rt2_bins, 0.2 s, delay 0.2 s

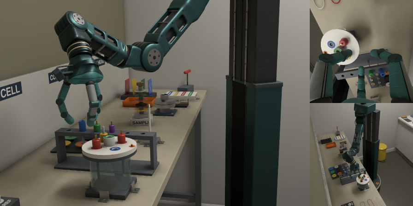R 519 298 181, 4 5 -100, 33 -94 -3, 54, tips 0 -35 153, 30 17 153, -30 18 153. Base. Camera 556 1211 423, -23 -95 -23, -97 25 -3

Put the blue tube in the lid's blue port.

0 129 95 126 124 133 83 162 128 128 128 128 128 128 128 128 128 128 128 128
